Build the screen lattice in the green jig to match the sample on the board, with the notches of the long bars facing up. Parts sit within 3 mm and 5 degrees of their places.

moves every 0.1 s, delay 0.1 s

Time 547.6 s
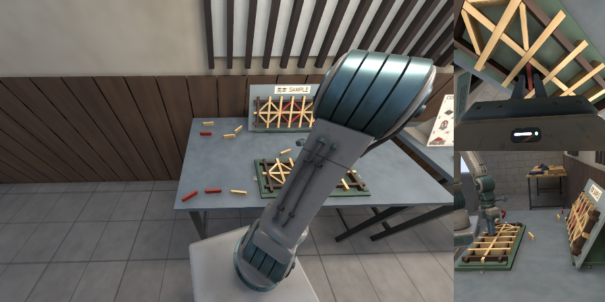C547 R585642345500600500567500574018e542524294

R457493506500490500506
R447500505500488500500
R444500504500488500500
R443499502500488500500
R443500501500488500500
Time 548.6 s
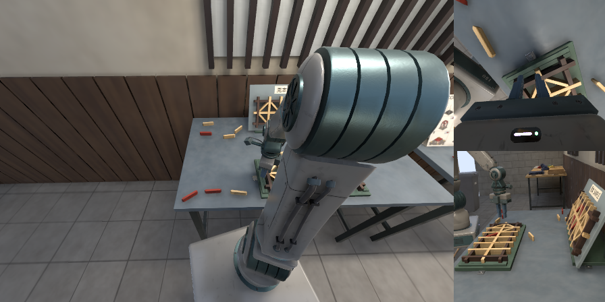C547 R534639346500600501533499594024e526521281

R444500490500489501500
R445500489499488501500
R445500486499488501500
R445500485500488501500
R446501483500488501500
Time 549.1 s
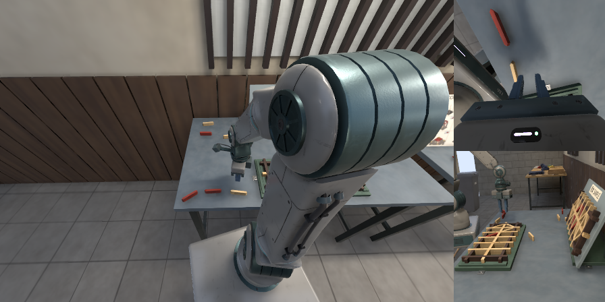C547 R503639339500600500512500599024e523521278

R452502484500488501500
R460505486500489501500
R472507490500491501500
R482508493500493501500
R492505497
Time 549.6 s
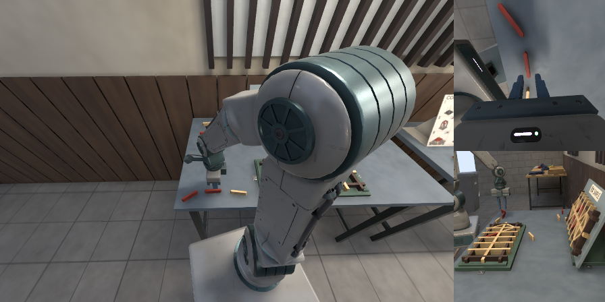C547 R486641333500600500496500600024e521521281

hold
hold
hold
R500500500
R500506500
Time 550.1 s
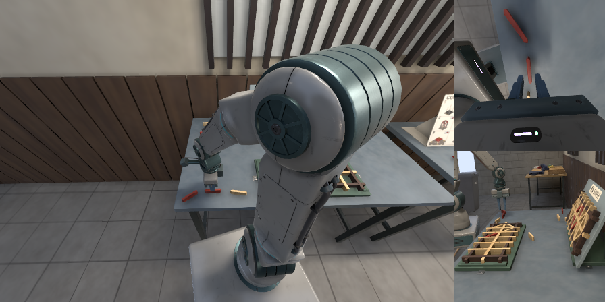C547 R485642333499600501494499600024e521521282

R500515500
R500523500
R500525500
R500522500500500500500
R500516500
